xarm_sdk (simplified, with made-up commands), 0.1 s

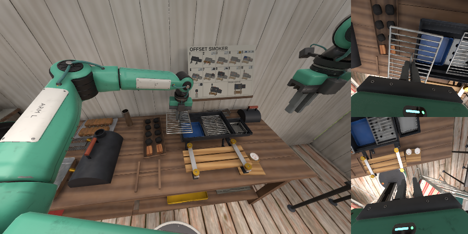R 482 -348 443, 0 -1 -100, 17 -98 1, 18. L 622 40 247, -1 9 -100, 16 -98 -9, 5. Base. Head 6 41. Camera 140 5 674, 75 8 -66, 10 -99 0
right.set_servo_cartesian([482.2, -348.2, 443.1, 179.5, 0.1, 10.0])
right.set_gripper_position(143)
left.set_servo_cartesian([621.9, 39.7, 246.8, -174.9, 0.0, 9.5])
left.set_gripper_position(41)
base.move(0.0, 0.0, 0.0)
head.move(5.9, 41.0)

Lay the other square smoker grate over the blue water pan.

right.set_servo_cartesian([482.0, -346.8, 443.6, 179.4, 0.1, 10.0])
left.set_servo_cartesian([621.9, 40.6, 247.6, -174.9, 0.0, 9.5])
left.set_gripper_position(0)
base.move(14.0, -43.6, 0.8)
head.move(5.8, 41.0)
